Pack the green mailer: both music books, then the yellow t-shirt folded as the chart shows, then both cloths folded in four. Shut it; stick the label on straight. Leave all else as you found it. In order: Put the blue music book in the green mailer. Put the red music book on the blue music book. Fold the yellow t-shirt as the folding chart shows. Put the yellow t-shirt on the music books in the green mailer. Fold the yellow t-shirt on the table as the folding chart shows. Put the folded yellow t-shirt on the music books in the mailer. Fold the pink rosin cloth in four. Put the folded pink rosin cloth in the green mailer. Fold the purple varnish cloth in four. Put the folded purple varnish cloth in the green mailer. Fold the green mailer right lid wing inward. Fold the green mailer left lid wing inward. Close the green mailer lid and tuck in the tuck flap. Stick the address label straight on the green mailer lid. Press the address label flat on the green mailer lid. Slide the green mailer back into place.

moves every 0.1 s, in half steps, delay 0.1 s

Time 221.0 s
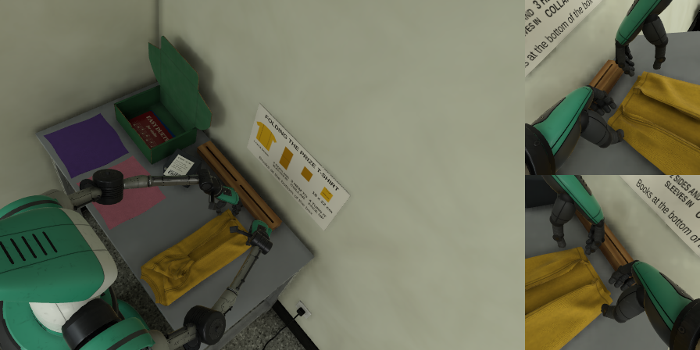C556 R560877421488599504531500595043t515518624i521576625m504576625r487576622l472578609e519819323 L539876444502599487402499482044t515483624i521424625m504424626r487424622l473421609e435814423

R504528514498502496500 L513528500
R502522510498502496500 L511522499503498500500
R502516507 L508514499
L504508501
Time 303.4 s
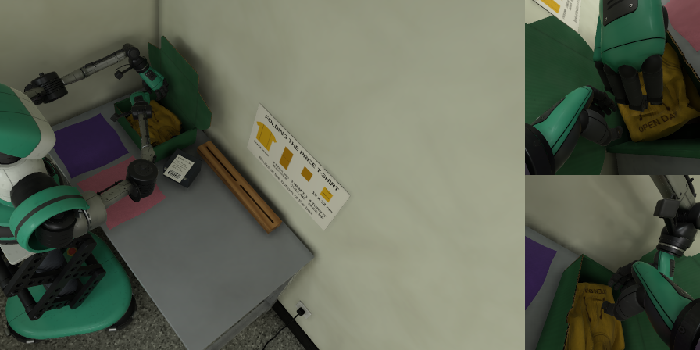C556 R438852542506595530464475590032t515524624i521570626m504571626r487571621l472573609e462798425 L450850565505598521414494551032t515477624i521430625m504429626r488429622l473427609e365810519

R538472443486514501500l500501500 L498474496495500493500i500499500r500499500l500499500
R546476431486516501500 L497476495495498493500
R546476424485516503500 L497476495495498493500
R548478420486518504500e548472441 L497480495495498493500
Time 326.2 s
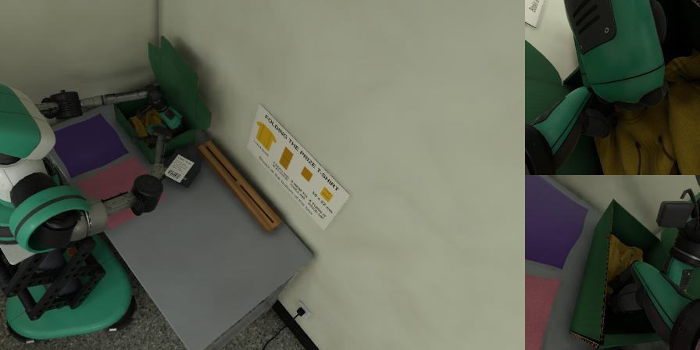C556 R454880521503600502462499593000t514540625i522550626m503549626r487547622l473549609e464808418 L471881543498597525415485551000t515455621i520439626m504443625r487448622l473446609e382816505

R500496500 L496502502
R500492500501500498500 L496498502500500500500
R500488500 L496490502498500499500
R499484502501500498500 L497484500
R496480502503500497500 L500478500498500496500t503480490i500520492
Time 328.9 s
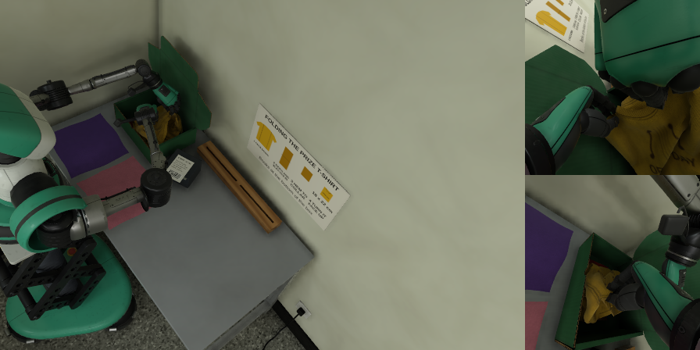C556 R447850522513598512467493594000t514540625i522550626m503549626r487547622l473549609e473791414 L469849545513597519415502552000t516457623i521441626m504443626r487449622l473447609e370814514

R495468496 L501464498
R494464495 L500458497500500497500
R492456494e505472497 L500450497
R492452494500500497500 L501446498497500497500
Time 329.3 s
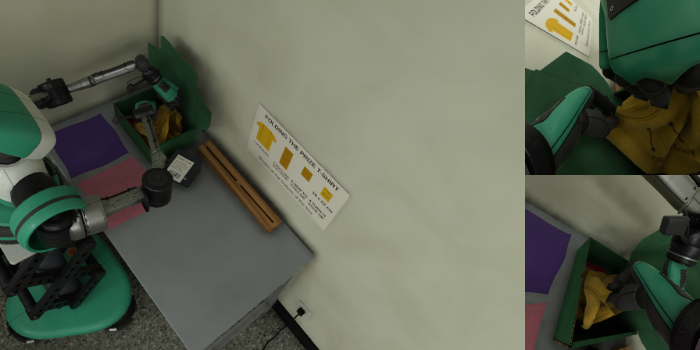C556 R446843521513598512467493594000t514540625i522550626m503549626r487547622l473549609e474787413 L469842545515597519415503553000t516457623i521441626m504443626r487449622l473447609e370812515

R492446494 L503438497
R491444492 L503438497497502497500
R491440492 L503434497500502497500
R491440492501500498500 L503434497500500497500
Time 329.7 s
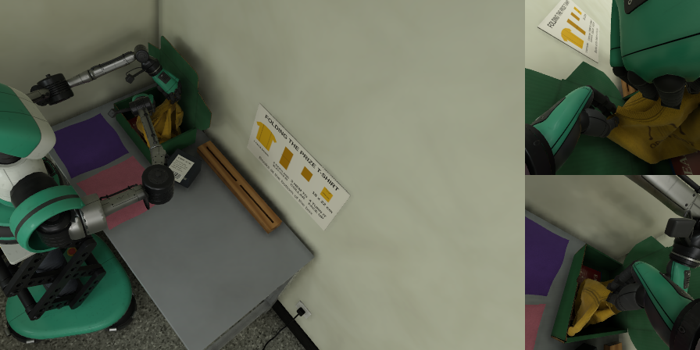C556 R444832520515598512467493594000t514540625i522550626m503549626r487547622l473549609e475782412 L470829544517597517416506554000t516457623i521441626m504443626r487449622l473447609e372808517

R491440492 L504430495500500497500
R490438494501500498500 L504432495500500497500
R491440495e501466493 L504436495500500497500
R492442494501500498500 L504438495
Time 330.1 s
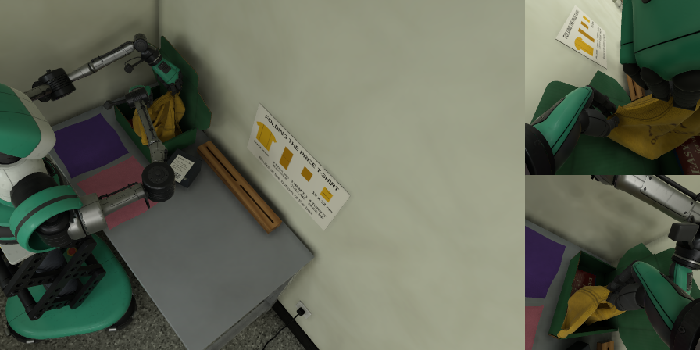C556 R443818518516598513467493594000t514540625i522550626m503549626r487547622l473549609e476776411 L471814543519597517416508553000t516457623i521441626m504443626r487449622l473447609e374802518

R494440492 L502436494501500498500
R493438489501502498500 L504436493503500497500
R496438489 L504434493503500497500
R498440487503502500500 L504438493503500497500
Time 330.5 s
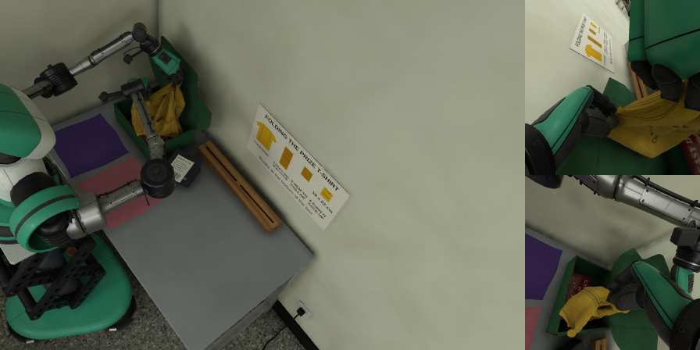C556 R442807517517597514468492594000t514540625i522550626m503549626r487547622l473549609e476770410 L471802542521596518416508554000t516457623i521441626m504443626r487449622l473447609e376796518

R499462492 L501458496
R498484496 L500484497501500498500
hold
R499500502
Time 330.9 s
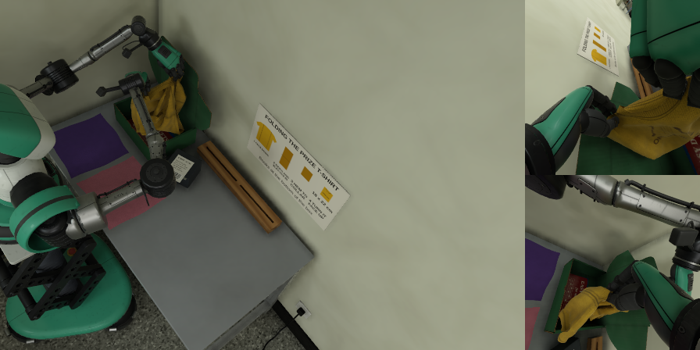C556 R442802516517597515468491594000t514540625i522550626m503549626r487547622l473549609e476768409 L472797541522596519416508554000t516457623i521441626m504443626r487449622l473447609e377794518

hold
hold
R499474492501500498500 L502472494501500498500
R499448486503502497500 L504446493503500497500
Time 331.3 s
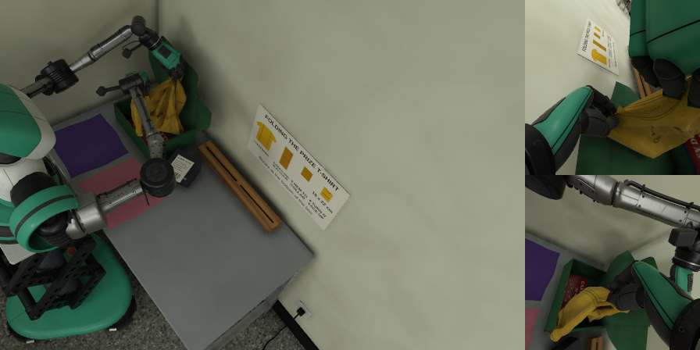C556 R442799515518597516468491594000t514540625i522550626m503549626r487547622l473549609e476768409 L472793541523595520416509554000t516457623i521441626m504444626r487449622l473447609e377793518

R499432483e498464487 L505430488504500495500t501488496i499513496m500505498
R499434483501502498500e496464489 L503434490504500495500t501490496i500512496
R499438483501502498500e496468489 L503436490504500495500l500501500
R499440483501502498500 L505436488t501489496i499513496r500501500
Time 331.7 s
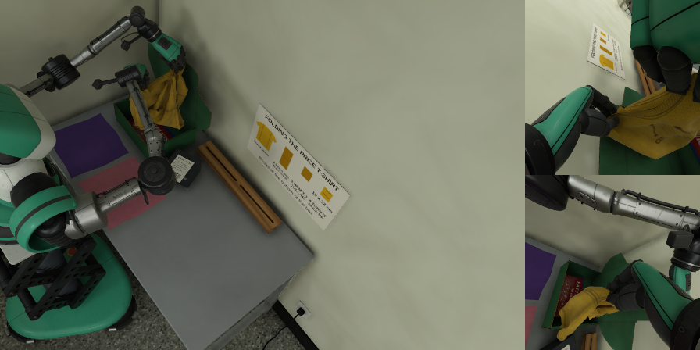C556 R442787512519597517469490595000t514540625i522550626m503549626r487547622l473549609e475761407 L473781539525594522417510554000t516457623i522441626m503444626r487449622l473447609e380786518

R497442482501502498500 L505440485503500497500
R498440480501502498500 L503438484504500495500t501487495i498513495
R497438479501502498500 L501436483504500495500t501483493i499515494m501506497
R497436476503502497500 L500434479504500495500t502480491i499517493m501507497l500501500
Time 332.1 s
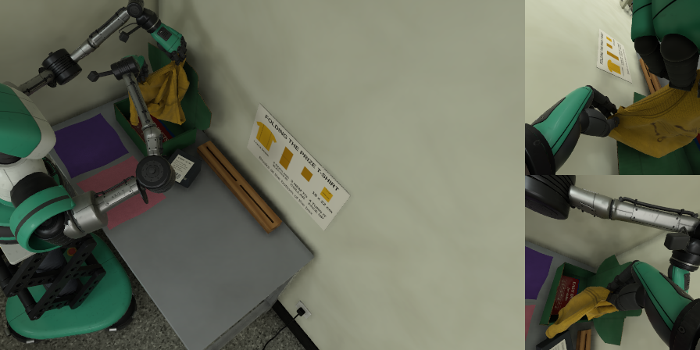C556 R442775508521596517471489595000t514540625i522550626m503550626r487547622l473549609e475756405 L473769536528593524417511554000t516457623i521441627m504444625r487450622l473448609e383779516

R495436475 L499434476t502477489i499519492m501508496
R495440475503502500500 L499436476503500497500t503475487i498521491m501509495e505458491
R497444476503502500500 L499440476504500495500t503472485i498522490m501510495
R497446476501502498500e493472484 L498444480
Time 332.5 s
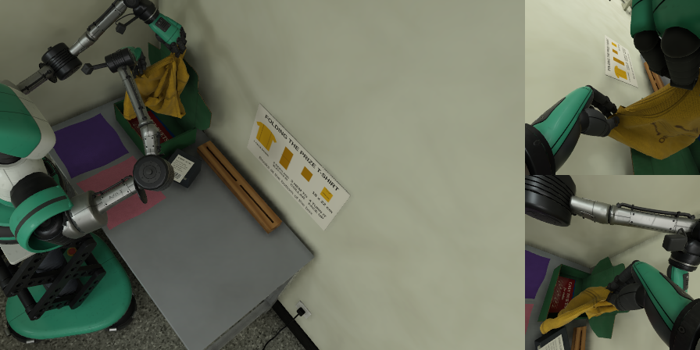C556 R442762504522596520472487595000t514540625i522550626m503550626r487547622l473549609e474751402 L473756531530592526417511555000t515456623i519441626m504445625r487450622l473449609e384771514

R497452479501502498500 L498450480503500497500
R497460482 L499458483503500497500
R497470485 L499468486
R498478490 L501476490501500498500
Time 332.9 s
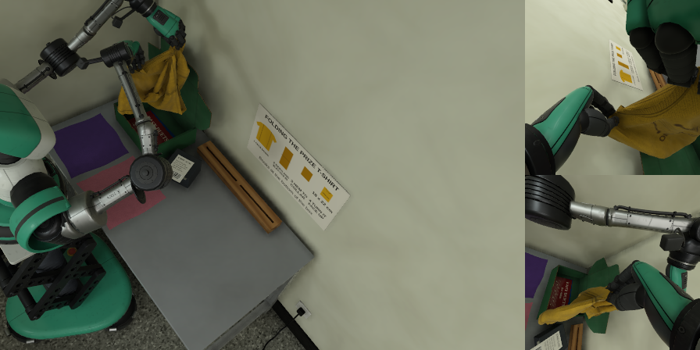C556 R441754500523595520472487595000t514540625i522550626m503550626r487547622l473549609e473747400 L473747527531591527417512555000t516456623i516441626m504445625r487450622l473449609e385765512

R498488496 L501488496
R497496497
L500500503
hold
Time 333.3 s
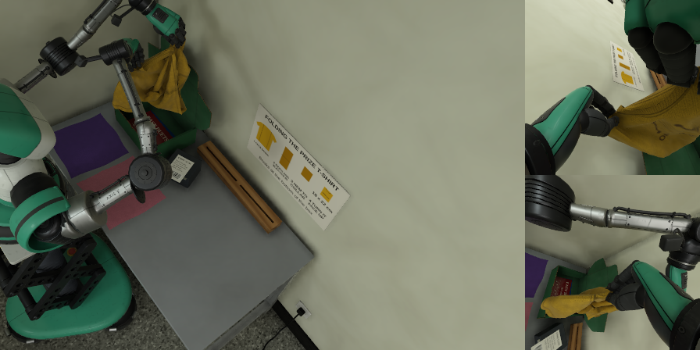C556 R441752499523595520472487595000t514541625i522550626m503550626r487547622l473549609e472746399 L473745527532591527417512555000t516456623i516441626m504445625r487450622l473449609e385764512

hold
hold
hold
R499502502500500500500
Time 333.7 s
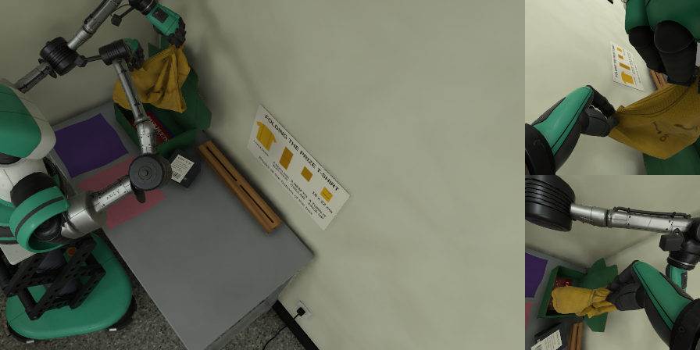C556 R441752499523595520472487595000t514541625i522550626m503550626r487547622l473549609e472746399 L473745527532591527417512555000t516456623i516441626m504445625r487450622l473449609e386764512

hold
hold
hold
hold
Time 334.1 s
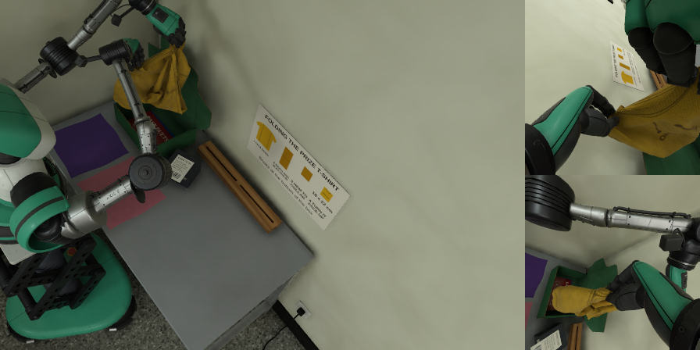C556 R441752499523595520472487595000t514541625i522550626m503550626r487547622l473549609e472746400 L473745527532591527417512555000t516456623i516441626m504445625r487450622l473449609e386764512

hold
hold
hold
hold
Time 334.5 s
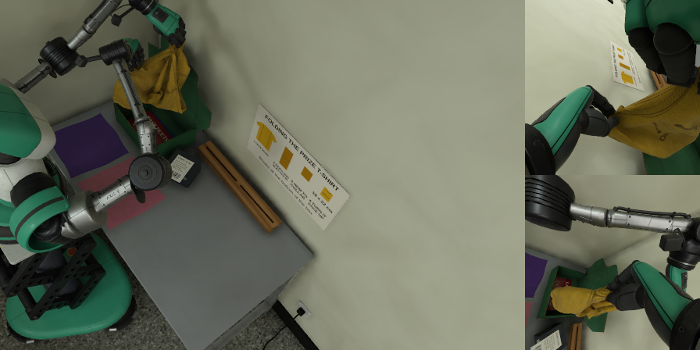C556 R441752499523595520472487595000t514541625i522550626m503550626r487547622l473549609e472746400 L473745527532591527417512555000t516456623i516441626m504445625r487450622l473449609e386764512

R500512497 L501512498
R501524493499500502500 L502524494499500502500
R505538491497500503500 L504538493496498505500
R506546490497498503500 L503546490495498506500
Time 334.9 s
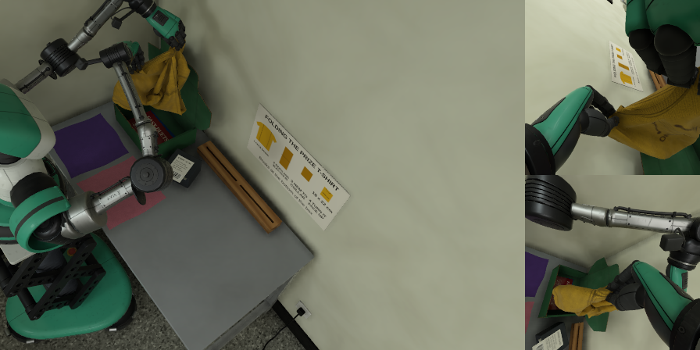C556 R442756498523595520473487595000t514540625i522550626m503550626r487547622l473549609e474748398 L473749526530591527417512555000t516456623i516441626m504445625r487450622l473449609e385767513

R508556488495498503500 L505554485494500508500
R508560488495498503500e518524482 L506558484494500508500
R509562487496498505500 L506562484494500508500
R507562485496498505500 L504564483494500508500
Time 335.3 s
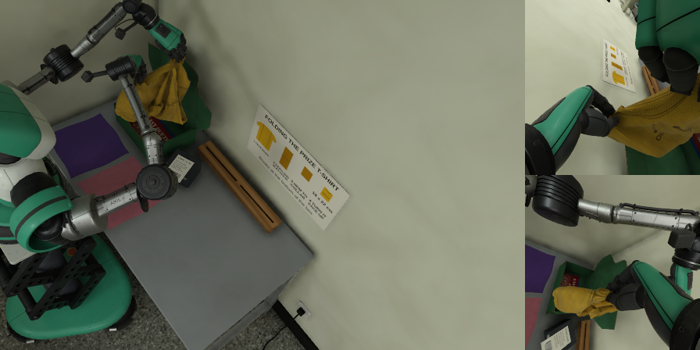C556 R444768496520596517471489595000t514540625i522550626m503550626r487547622l473549609e478754395 L474761522526594523416510554000t516456623i516441626m504445625r487450622l473449609e385775514

R507562485496498505500 L504564483492500509500
R509558487496500505500 L503562484494500508500
R508552488496500505500 L502556486494500508500
R505546488 L503548487495500506500
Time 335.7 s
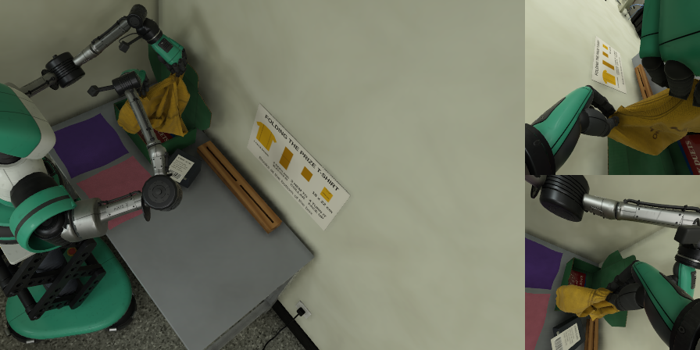C556 R445780493517597515471491595000t514540625i522550626m503550626r487547622l473549609e482760391 L475773519521596518416508554000t516456623i516441626m504445625r487450622l473449609e385783515

R505534491496498502500 L502536488496500505500
R502524494 L501524493497500503500t502479490i503519493m500507497
R501512496 L500512497t501487495i504514496m500504498
Lt500489496i503513496
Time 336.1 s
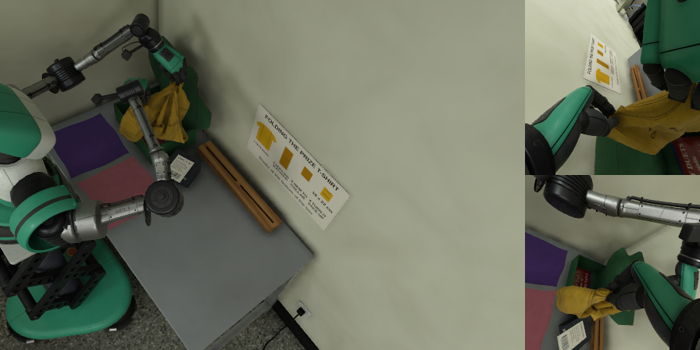C556 R446786491516598513470492595000t514540625i522550626m503550626r487547622l473549609e483763390 L475779517518597516416507553000t517457623i520441627m504445625r487450622l473449609e385787514

hold
Lr500501500
Lt499488495
hold
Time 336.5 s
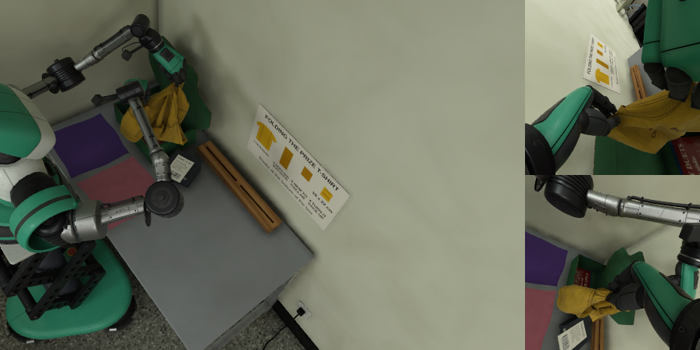C556 R446786491516598513470492595000t514540625i522550626m503550626r487547622l473549609e483763390 L475779517518597516416507553000t518457623i520441627m504446625r487451622l473449609e385787514

hold
hold
hold
hold
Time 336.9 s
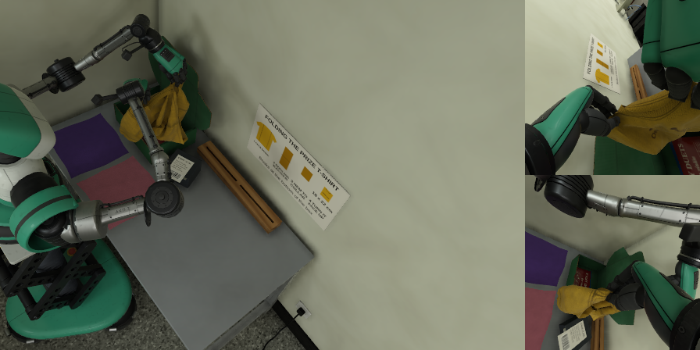C556 R446786491516598513470492595000t514540625i522550626m503550626r487547622l473549609e483763390 L475779517518597516416507553000t518457623i520441627m504446625r487451622l473449609e385787514

hold
hold
hold
hold
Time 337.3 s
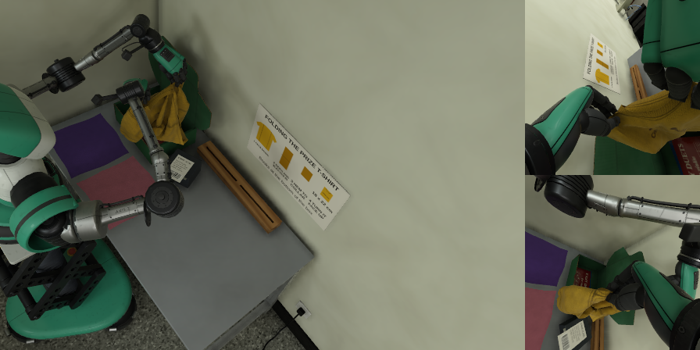C556 R446786491516598513470492595000t514540625i522550626m503550626r487547622l473549609e483763390 L475779517518597516416507554000t518457623i520441627m504446625r487451622l473449609e385787514

hold
hold
hold
B500498500
B499492500
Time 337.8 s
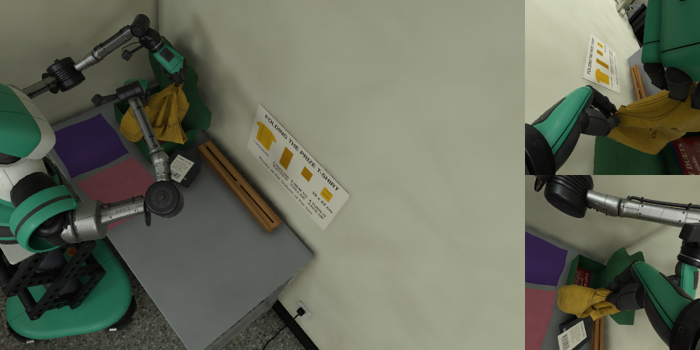C556 R446786491516598513470492595000t514540625i522550626m503550626r487547622l473549609e483763389 L475779517518597516416507554000t518457623i520441627m504446625r487451622l473449609e385787514

B498484500
B498477500
R505498491502500501500 B497469500
B496462500
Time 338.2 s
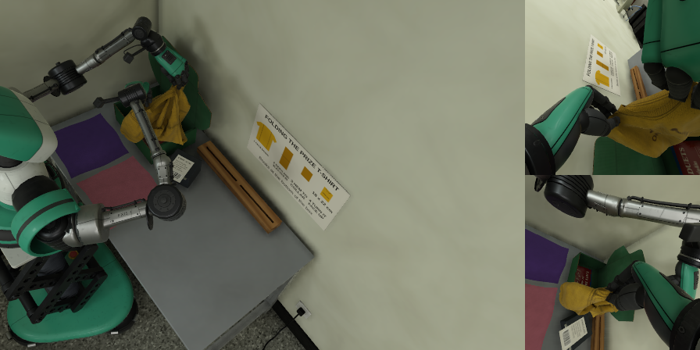C556 R450786486516598513470492595000t514540625i522550626m503550626r487547622l473549609e488763382 L479779512518597516416507553000t518457623i520441627m504446625r487451622l473449609e390787507

B495456500
B495451500
B495447500
B494443500
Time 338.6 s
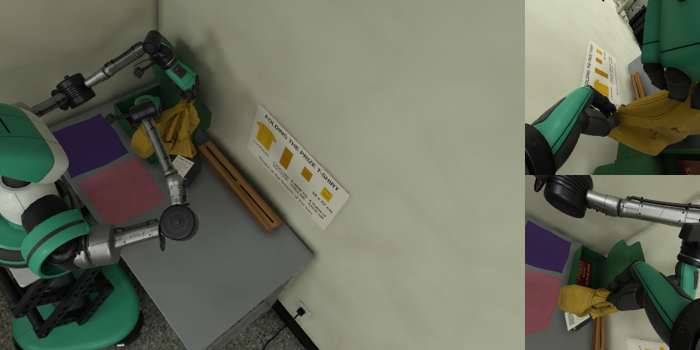C556 R461786470516598513470492595000t514540625i522550626m503550626r487547622l473549609e500763366 L490779496518597516416507553000t518457623i520441627m504446625r487451622l473449609e401787491

B494441500
B494440500
B494440500
B493441500
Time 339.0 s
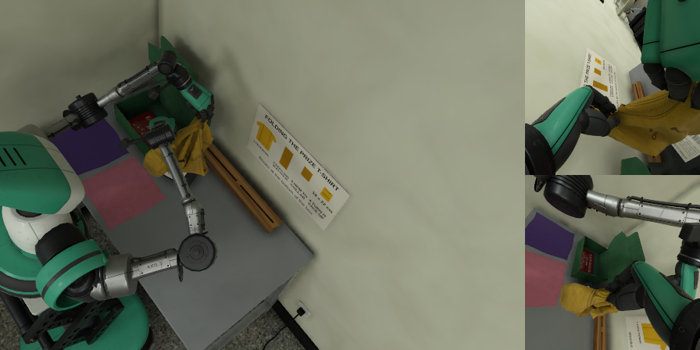C556 R475786450516598513470492595000t514540625i522550626m503550626r487547622l473549609e514763345 L505779476518597516416507554000t518457623i520441627m504446625r487451622l473449609e416787470

B494444500
B495448500
B495452500
B495457500
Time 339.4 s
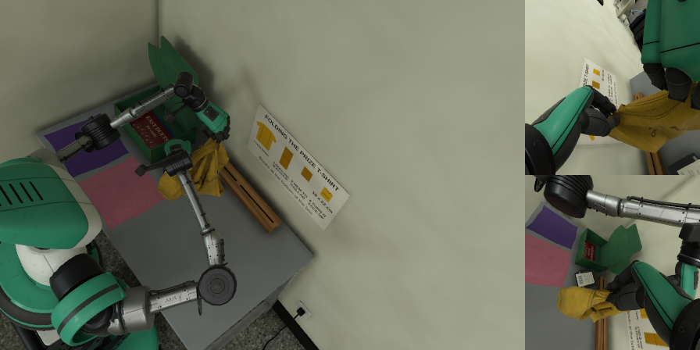C556 R488786431516598514470492595000t514540625i522550626m503550626r487547622l473549609e527763327 L518779457518597517416507554000t518457623i520441627m504446625r487451622l473449609e428787452

B496463500
B497471500
B498478500
B499486500
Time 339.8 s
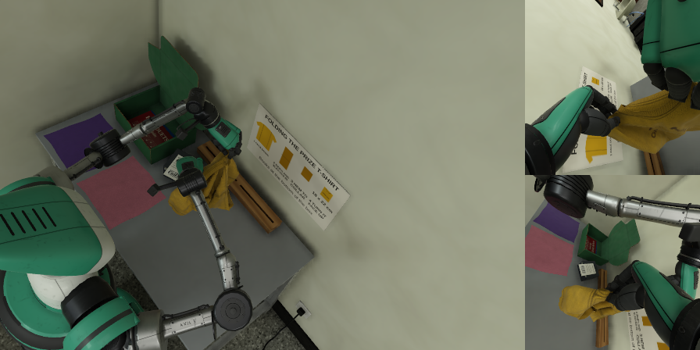C556 R497786419516598514470491595000t514540625i522550626m503550626r487547622l473549609e534763317 L526779444518597517416506554000t518457623i520441627m504446625r487451622l473449609e436787442

hold
B500499500
B500499500
B500498500
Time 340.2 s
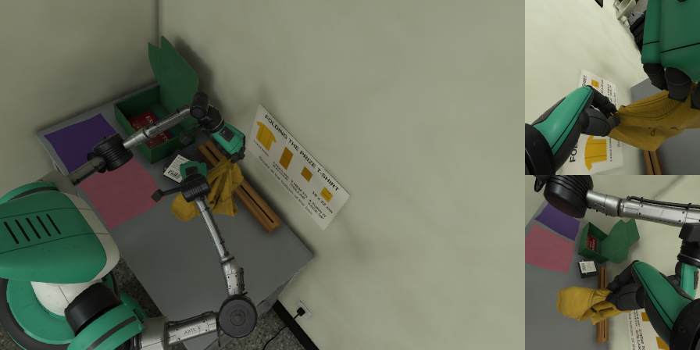C556 R498786418516598513470492595000t514540625i522550626m503550626r487547622l473549609e535763315 L527779443518597516416507553000t518457623i520441627m504446625r487451622l473449609e437787440

B499497500
B499496500
B500495500
B500494500
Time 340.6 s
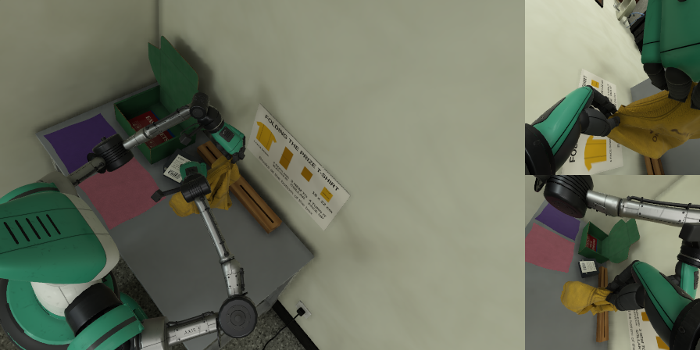C556 R499786416516598514470492595000t514540625i522550626m503550626r487547622l473549609e536763314 L528779441518597516416507554000t518457623i520441627m504446625r487451622l473449609e438787439

B499493500
B499493500
B499492500
B499491500
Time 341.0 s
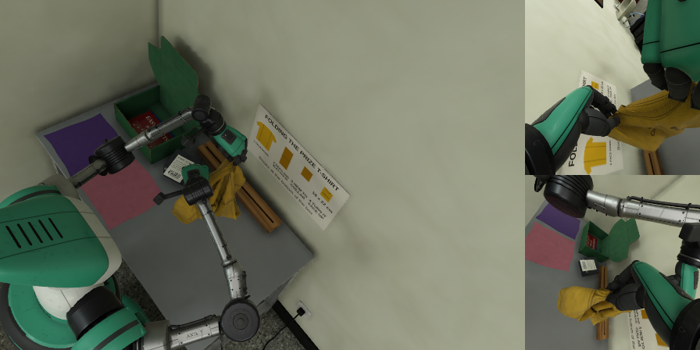C556 R500786414516598513470492595000t514540625i522550626m503550626r487547622l473549609e538763312 L530779440518597516416507553000t518457623i520441627m504446625r487451622l473449609e440787436

B499490500
B499490500
B499490500
B499489500
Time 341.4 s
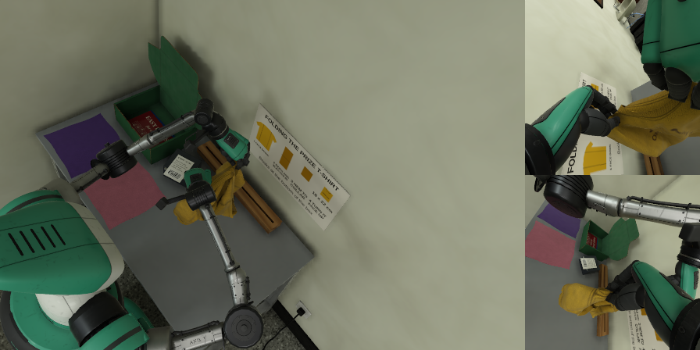C556 R503786410516598513470492595000t514540625i522550626m503550626r487547622l473549609e540763308 L532779436518597516416507553000t518457623i520441627m504446625r487451622l473449609e442787433

B499489500
B499489500
B499489500
B499488500
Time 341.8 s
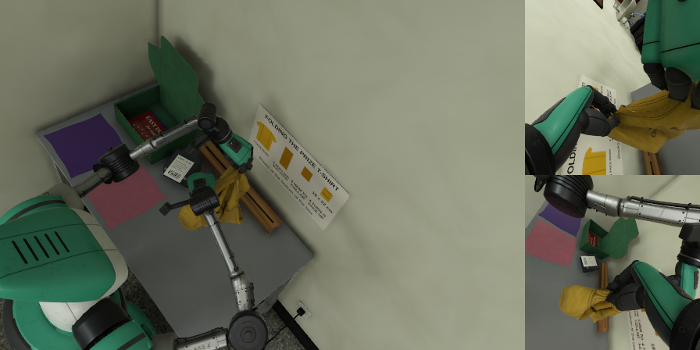C556 R506786407516598513470492595000t514540625i522550626m503550626r487547622l473549609e543763304 L535779432518597516416507554000t518457623i520441627m504446625r487451622l473449609e445787429

B499489500
B499489500
B499489500
B499489500
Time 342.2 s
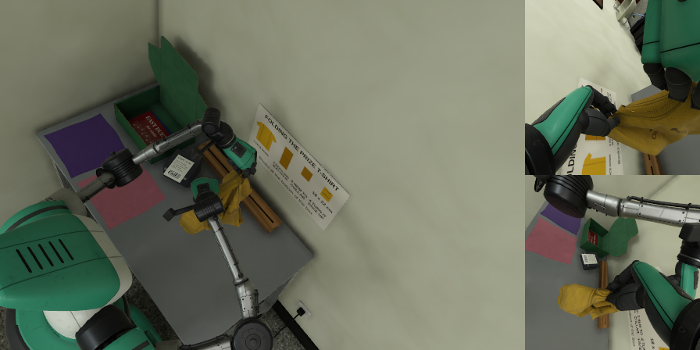C556 R508786403516598513470492595000t514540625i522550626m503550626r487547622l473549609e546763301 L538779429518597516416507553000t518457623i520441627m504446625r487451622l473449609e447787425

B499490500
B499491500
B499491500
B499492500
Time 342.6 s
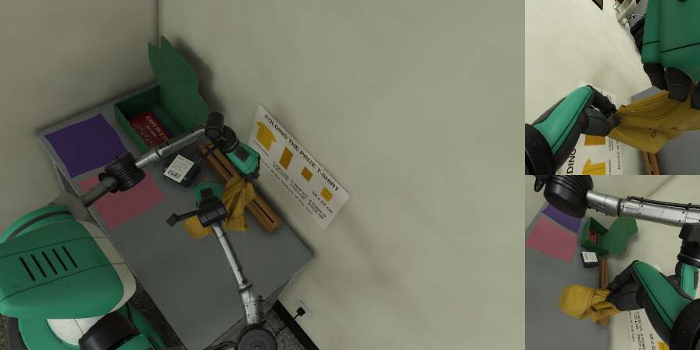C556 R511786399516598514470492595000t514540625i522550626m503550626r487547622l473549609e548763297 L540779425518597516416507554000t518457623i520441627m504446625r487451622l473449609e450787422

B499493500
B499494500
B499494500
B499495500
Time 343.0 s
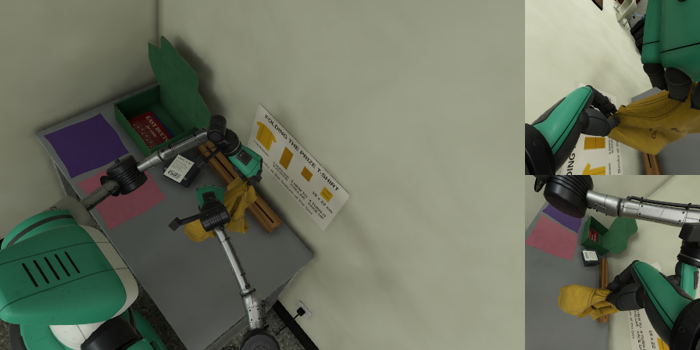C556 R512786397516598513470492595000t514540625i522550626m503550626r487547622l473549609e549763295 L542779423518597516416507553000t518457623i520441627m504446625r487451622l473449609e451787420

B500495500
hold
B500498500
hold
